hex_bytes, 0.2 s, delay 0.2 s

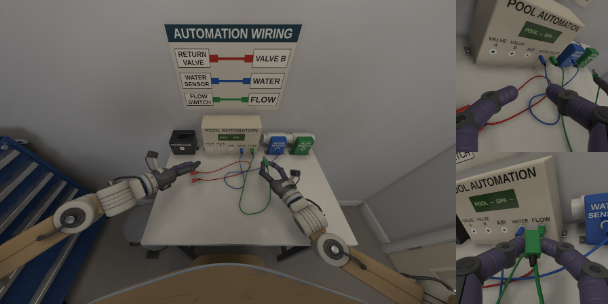R 150 478 356, -33 14 93, 92 28 28, 9, tips 0 -13 145, 0 13 146. L -126 438 327, 61 36 71, 75 -54 -38, 28, tips 0 22 146, 0 -22 147. Base. Head 0 49. Camera 592, 0 75 66, 100 0 0

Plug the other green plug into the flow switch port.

803A467F4717769783FFF8008008008008008007E663C7AA8427719A7C6C800800800800800800800800800800800
